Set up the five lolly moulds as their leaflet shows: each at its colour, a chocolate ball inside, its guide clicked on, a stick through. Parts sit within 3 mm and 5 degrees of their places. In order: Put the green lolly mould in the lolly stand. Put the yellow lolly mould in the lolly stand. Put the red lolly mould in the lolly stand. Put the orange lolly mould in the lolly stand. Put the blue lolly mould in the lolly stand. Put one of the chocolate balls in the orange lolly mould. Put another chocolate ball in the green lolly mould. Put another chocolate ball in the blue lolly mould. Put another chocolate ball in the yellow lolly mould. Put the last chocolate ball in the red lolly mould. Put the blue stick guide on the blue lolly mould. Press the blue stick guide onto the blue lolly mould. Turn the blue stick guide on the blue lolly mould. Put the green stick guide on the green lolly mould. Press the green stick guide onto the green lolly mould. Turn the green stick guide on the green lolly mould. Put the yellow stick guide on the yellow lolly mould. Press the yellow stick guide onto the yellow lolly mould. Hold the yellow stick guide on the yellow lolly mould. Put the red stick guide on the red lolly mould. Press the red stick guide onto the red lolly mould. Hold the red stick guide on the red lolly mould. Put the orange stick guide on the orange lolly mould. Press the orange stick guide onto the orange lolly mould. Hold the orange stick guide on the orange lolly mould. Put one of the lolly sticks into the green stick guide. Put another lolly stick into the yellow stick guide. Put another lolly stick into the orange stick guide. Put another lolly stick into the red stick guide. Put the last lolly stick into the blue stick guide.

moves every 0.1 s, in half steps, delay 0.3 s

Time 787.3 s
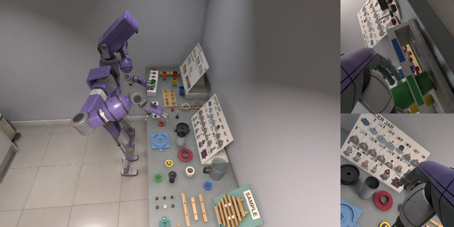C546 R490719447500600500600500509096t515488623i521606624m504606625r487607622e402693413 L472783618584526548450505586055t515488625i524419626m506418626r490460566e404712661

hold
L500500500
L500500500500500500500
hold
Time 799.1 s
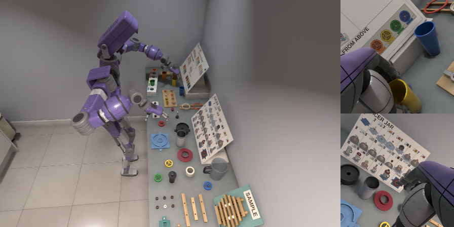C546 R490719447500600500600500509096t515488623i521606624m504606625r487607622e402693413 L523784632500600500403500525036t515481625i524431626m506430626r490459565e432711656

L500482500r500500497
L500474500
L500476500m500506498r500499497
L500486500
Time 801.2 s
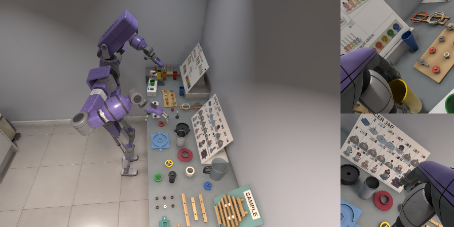C546 R490719447500600500600500509096t515488623i521606624m504606625r487607622e402693413 L485764633500600500403500525035t515481625i524431626m507431625r490456555e400687664

L480522502
hold
hold
hold
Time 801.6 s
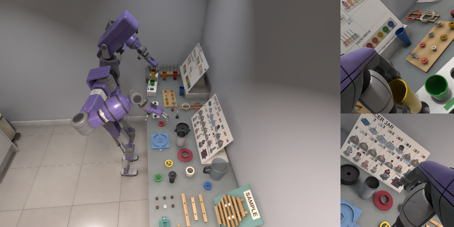C546 R490719447500600500600500509096t515488623i521606624m504606625r487607622e402693413 L474765633500600500403500525035t515481625i524431626m507431625r490456555e390680662

L500520500498500500500
L500542500
L500556500
L500554500498500498500
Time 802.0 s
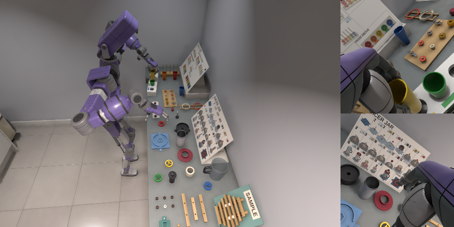C546 R490719447500600500600500509096t515488623i521606624m504606625r487607622e402693413 L473766634500600500403500525035t515481625i524431626m507431625r490456555e390680662

L500548498
L500538500500500500500
L500524500
L500516500
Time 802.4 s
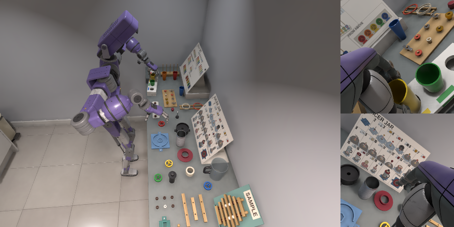C546 R490719447500600500600500509096t515488623i521606624m504606625r487607622e402693413 L473777633501600498403501525035t515481625i524431626m507431625r490456555e393684663

hold
hold
L500500500
hold
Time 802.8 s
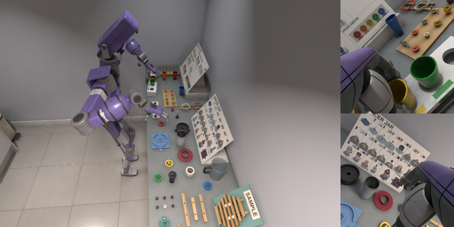C546 R490719447500600500600500509096t515488623i521606624m504606625r487607622e402693413 L473782633500600498403501525035t515481625i524431626m507431625r490456555e396687663

Lt502487498i500506499m499506499
Lt501496500i500502500m500502500
Lt500501500i500499500m500499500
Lt499501500i499499500
Lt499501500i499498500m500498500
Lt500502500i500498500m500498500
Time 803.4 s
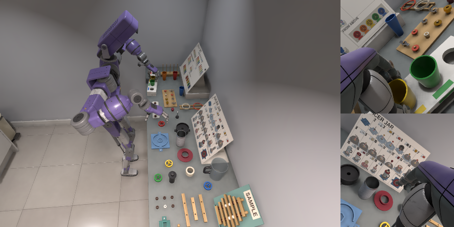C546 R490719447500600500600500509096t515488623i521606624m504606625r487607622e402693413 L473782633500600498403501525036t516482625i524431626m506430626r490456555e396688663

Lt500505500i500493500m500493500r500501502
Lt500509500i500488500m500488500r500501505
Lt500506500r500501505
Lr500501505
Lt500500499r500501505
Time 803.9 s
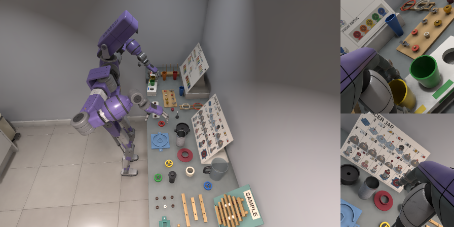C546 R490719447500600500600500509096t515488623i521606624m504606625r487607622e402693413 L473782633500600498403501525047t515486625i524424626m506424626r490457557e396687663

Lr500501504
Lr500501503
hold
hold
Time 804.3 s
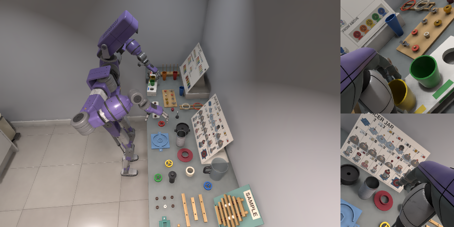C546 R490719447500600500600500509096t515488623i521606624m504606625r487607622e402693413 L473782633500600498403501525059t515491624i523417626m506416626r490459564e396687663

L500498500
L500494500
L500478500
L504460502
L519444510
L538442520
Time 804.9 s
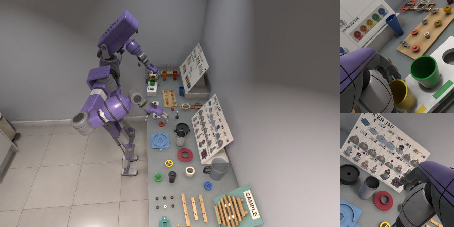C546 R490719447500600500600500509096t515488623i521606624m504606625r487607622e402693413 L473781633500600498403501525059t515491624i523417626m506416626r490460566e396687663

L563460533
L584484543
L594498548502500500500
L596500548
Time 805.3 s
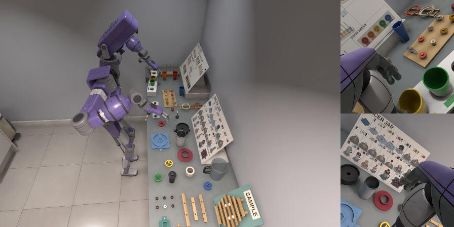C546 R490719447500600500600500509096t515488623i521606624m504606625r487607622e402693413 L477771635500600498403501525059t515491624i523417626m506416626r490460566e394684663

L596496548
L596494548
L598490548
L592490546e580536484
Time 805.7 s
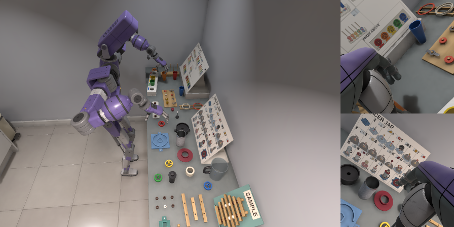C546 R490719447500600500600500509096t515488623i521606624m504606625r487607622e402693413 L495769644500600499403500525059t515491624i523417626m506416626r490460566e405692664

L581494538e574524481
L567502531
L544518521
L527526513
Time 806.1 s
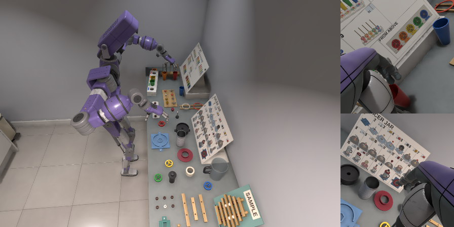C546 R490719447500600500600500509096t515488623i521606624m504606625r487607622e402693413 L515768653500600499403500526059t515491624i523417626m506416626r490460566e420701662

L511520507
hold
hold
L500500500502500500500
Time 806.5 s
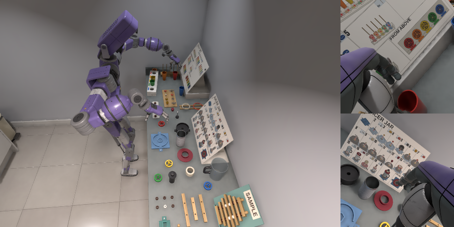C546 R490719447500600500600500509096t515488623i521606624m504606625r487607622e402693413 L525770658500600499403500526059t515491624i523417626m506416626r490460566e431705658

hold
hold
L500524500
L502548502
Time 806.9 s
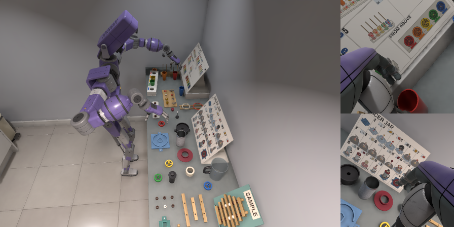C546 R490719447500600500600500509096t515488623i521606624m504606625r487607622e402693413 L525771658500600500403500525059t515491624i523417626m506416626r490460566e432706658

L502558500
L502546500
L500532500
L500522502
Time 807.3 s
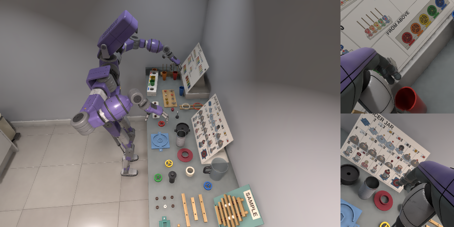C546 R490719447500600500600500509096t515488623i521606624m504606625r487607622e402693413 L526776658500600500403500525059t515491624i523417626m506416626r490460566e433708657

hold
hold
hold
Lt500496501i500501500m500503500
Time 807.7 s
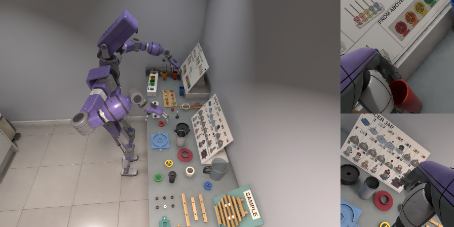C546 R490719447500600500600500509096t515488623i521606624m504606625r487607622e402693413 L526783659500600500403500525059t515491624i523417626m506416626r490460566e434712655

Lt500494501i500503500m500505500
Lm500505499
Lt500496500i500504500m500506500
Lt500497500i500505500m500505500
Lt500496500i500505500m500505500
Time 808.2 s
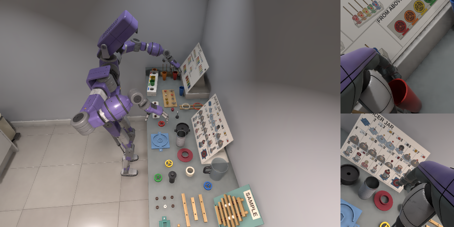C546 R490719447500600500600500509096t515488623i521606624m504606625r487607622e402693413 L526784659500600500403500525054t515487625i523418626m506419626r490460566e434712655

Lt500496500i500506500m500506500
Lt500496500i500506500m500505500
Lt499495500i500507500m500505500
Lt499500500i500507500m500500499
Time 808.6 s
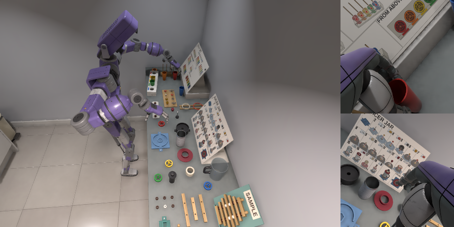C546 R490719447500600500600500509096t515488623i521606624m504606625r487607622e402693413 L526784659500600500403500525043t515483625i523423626m506426625r490460566e434712655

Lt500495499i500503499m500502499
Lt501488497i500504498m500505498r500500498
Lt502482496i499506498m500507498r500500497
Lm500507498r500500497
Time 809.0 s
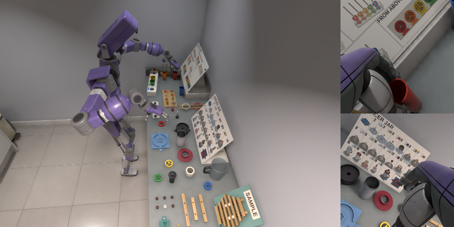C546 R490719447500600500600500509096t515488623i521606624m504606625r487607622e402693413 L526784659500600500403500525037t515482625i524430626m506429626r490460566e434712655

Li499508498m500508498r500500497
L500494500r500500497
L500486500r500500497
L500476500
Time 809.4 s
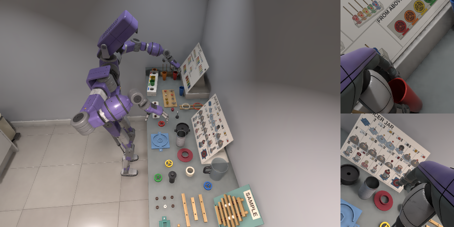C546 R490719447500600500600500509096t515488623i521606624m504606625r487607622e402693413 L526784659500600500403500525035t515479624i524429626m506430625r490459563e434712655

L500474500r500499497
L500480500
hold
Lt502485497r500499498
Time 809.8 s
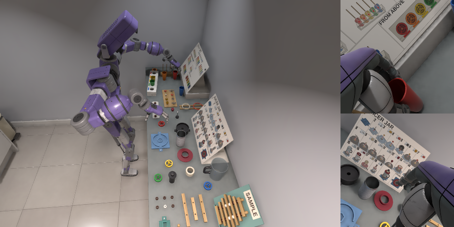C546 R490719447500600500600500509096t515488623i521606624m504606625r487607622e402693413 L526781659500600500403500525034t515479624i524429625m507430625r490459559e434711656

hold
L500496500
L498476500
L494450501
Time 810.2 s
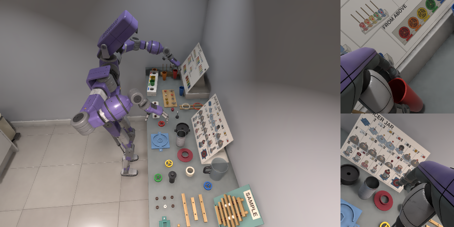C546 R490719447500600500600500509096t515488623i521606624m504606625r487607622e402693413 L526779659500600500403500525035t516479624i524429625m507430625r490458557e433710656

L483426504
L467416511500500498500
L442426516
L420444518502500500500
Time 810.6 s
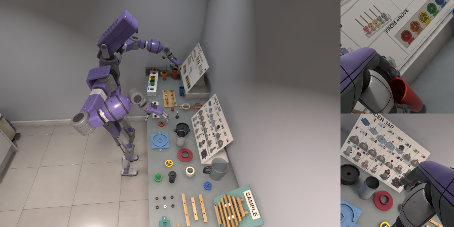C546 R490719447500600500600500509096t515488623i521606624m504606625r487607622e402693413 L525774659500600500403500525035t516480624i524429625m507430625r490458556e432708657

L406468511
L399480502500500500500
L396494495
L394502495500500498500
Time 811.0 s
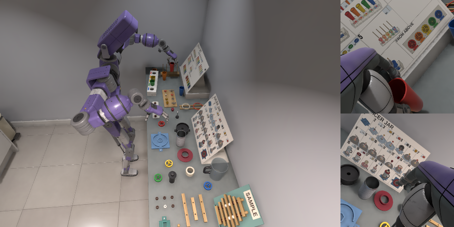C546 R490719447500600500600500509096t515488623i521606624m504606625r487607622e402693413 L515759662501600501403501525035t516480624i524429625m507430625r490458556e419699662

L395512501e418450492
L403518508
L420522512
L436532512
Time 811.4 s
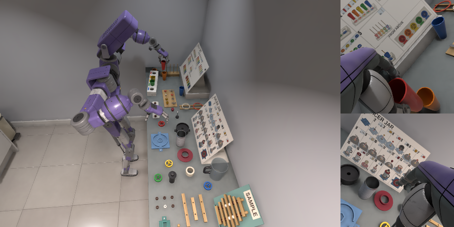C546 R490719447500600500600500509096t515488623i521606624m504606625r487607622e402693413 L494757662502600502403501525035t516480624i524429625m507430625r490458556e400687664

L461532510500500500500
L477532506
L490520503
hold
